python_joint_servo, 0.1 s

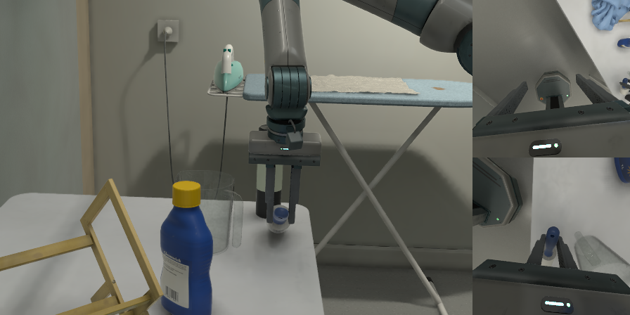R joints -9 114 -26 129 88 -57 6, 314 -538 98, -13 -8 -99, 50 -87 0, 29. L joints 120 11 -89 90 -60 96 -99, 521 -42 434, 0 0 -100, 0 -100 0, 128. Torso joints 617. Camera 1443 55 600, -81 -50 -29, -53 85 3
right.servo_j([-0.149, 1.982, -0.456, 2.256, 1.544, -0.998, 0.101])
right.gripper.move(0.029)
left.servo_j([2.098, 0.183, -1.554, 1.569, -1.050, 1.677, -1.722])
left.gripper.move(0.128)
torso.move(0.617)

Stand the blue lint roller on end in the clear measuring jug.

right.servo_j([0.082, 2.098, -0.748, 2.298, 1.602, -0.755, -0.039])
right.gripper.move(0.000)
left.servo_j([2.098, 0.183, -1.555, 1.572, -1.051, 1.676, -1.720])
